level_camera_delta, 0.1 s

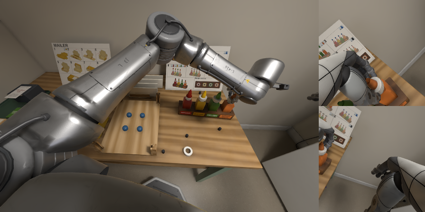R 571 283 234, 0 100 0, 33 0 94, 104, tips 9 -10 133, 25 112 135, 6 113 135, -11 113 131. L 389 394 406, 2 100 -1, -28 0 -96, 34, tips 14 -23 134, 26 -73 135, 7 -73 135, -12 -47 60. Base. Camera 531, 0 75 66, 100 0 0

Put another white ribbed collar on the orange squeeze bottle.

R501500500500500500500m500500500 L500502501500551500485t502480495i498511497m500509497r500500500 B500500500
